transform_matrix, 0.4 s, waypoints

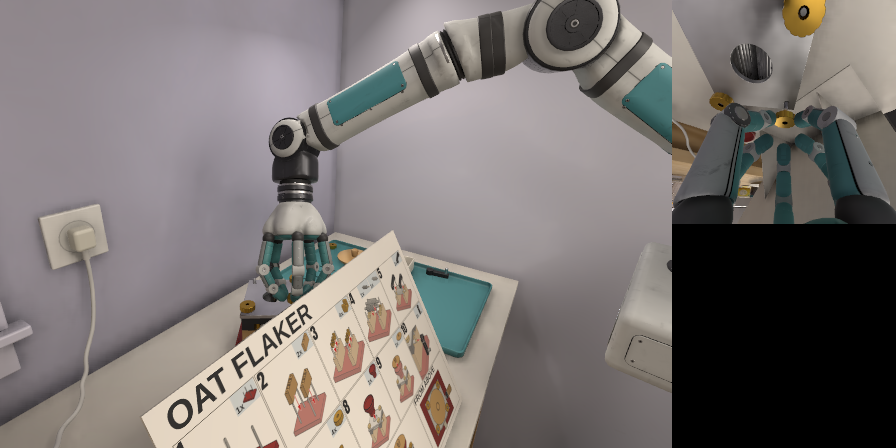R 567 369 933, -32 28 -91, -95 -4 32, 31, tips 0 -28 147, 28 -5 147, 13 18 144, -13 17 144, -21 -7 144. Base. Camera 166 722 1259, 62 -70 -36, -73 -68 4
matrix: -0.050 -0.947 -0.318 0.567 -0.959 -0.043 0.280 0.369 -0.279 0.319 -0.906 0.933; gripper: 0.031; thumb: 0.000 -0.028 0.147; index: 0.028 -0.005 0.147; middle: 0.013 0.018 0.144; ring: -0.013 0.017 0.144; little: -0.021 -0.007 0.144
base: 0.000 0.000 0.000

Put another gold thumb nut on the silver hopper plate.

matrix: -0.047 -0.940 -0.339 0.568 -0.956 -0.056 0.286 0.367 -0.288 0.338 -0.896 0.931; gripper: 0.028; thumb: 0.000 -0.023 0.144; index: 0.021 -0.009 0.145; ring: -0.013 0.016 0.144
